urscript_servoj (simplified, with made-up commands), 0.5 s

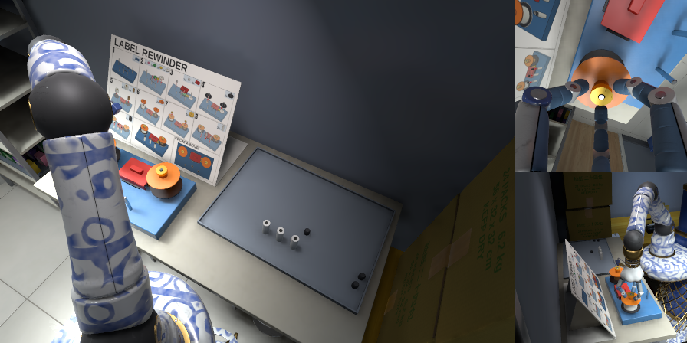R joints -16 37 25 78 -16 68 -112, 517 282 120, 1 0 -100, -90 44 -1, 35, tips 0 -25 146, 22 13 146, -22 13 147. Torso joints 505. Camera -12 -192 756, 61 5 -79, 12 -99 4
servoj([-0.2799, 0.6533, 0.4323, 1.3664, -0.2842, 1.1785, -1.9475])
rq_move(192)
set_thumb([0.000, -0.025, 0.146])
set_index([0.022, 0.013, 0.146])
set_middle([-0.022, 0.013, 0.147])
set_torso([0.505])

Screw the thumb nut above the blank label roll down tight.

servoj([-0.1770, 0.6914, 0.6070, 1.3658, -0.4074, 1.2078, -2.6720])
rq_move(210)
set_thumb([0.000, -0.021, 0.146])
set_index([0.018, 0.010, 0.146])
set_middle([-0.017, 0.010, 0.146])
